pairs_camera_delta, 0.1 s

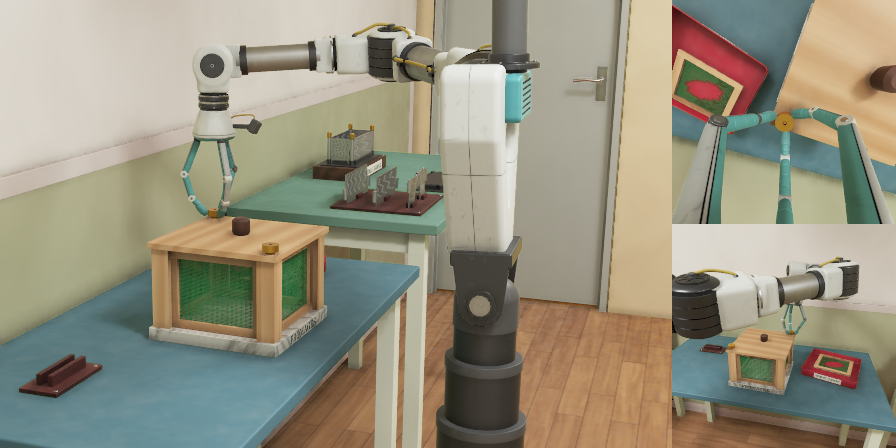R -243 -28 2097, -1 97 22, -50 19 -85, 27, tips 0 -20 199, 19 8 200, -16 11 199. Base. Camera 1407, 2 -97 -22

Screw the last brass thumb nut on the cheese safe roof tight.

position x=+0 y=-10 z=-2 rotation rx=+0.2 ry=+0.3 rz=+0.3 grip=+3 thumb thumb_x=+0 thumb_y=-3 thumb_z=+0 index index_x=+3 index_y=+3 index_z=+0 middle middle_x=-3 middle_y=+1 middle_z=+0 | base forward=+0 left=+0 turn_left=+0.0
